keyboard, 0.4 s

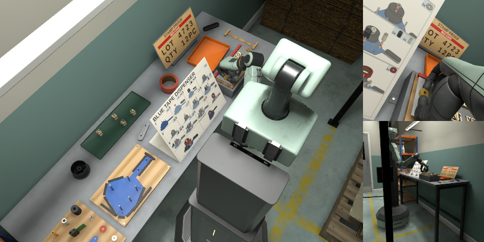R 202 1357 1030, 0 100 -1, -68 0 73, 5, tips 22 39 128, 24 73 130, 8 53 85, -14 48 76. Base. Camera 2296, -2 87 50, 100 2 0

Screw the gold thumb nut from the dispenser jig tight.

> d1 s2 e26 x1 thumb -1 -9 3 index -2 9 4 middle 0 0 2 ring 0 0 1
